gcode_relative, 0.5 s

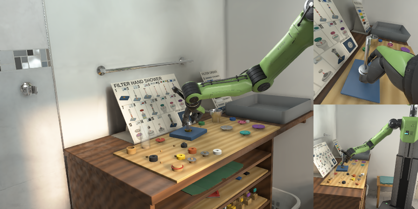R 360 -604 70, 20 -43 -88, -91 -42 0, 26, tips 16 19 124, 16 76 126, 7 45 63, -10 43 56. Base. Camera 915 514 427, -33 -92 -21, -93 35 -6

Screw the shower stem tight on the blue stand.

G91 G1 X-1.6 Y-1.2 Z-0.1 A-8.1 B-3.9 C40.9 S34.1
M100 (thumb) -0.6 -4.2 0.0
M100 (index) -0.9 3.9 0.0
M100 (middle) 0.0 -1.1 10.3
M100 (ring) 0.0 -2.6 9.1
